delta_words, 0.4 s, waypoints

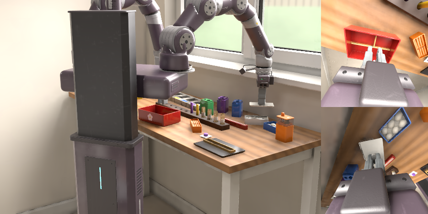R 438 442 1792, 0 100 0, -18 0 -98, 11. L 4 456 1876, 0 100 0, 70 0 -71, 16. Base. Camera 1371, 0 25 97, 100 1 0

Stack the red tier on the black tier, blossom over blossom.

R left 13 down 29 away 28 close 10 L left 1 down 52 near 2 tipaway 0 B500500500
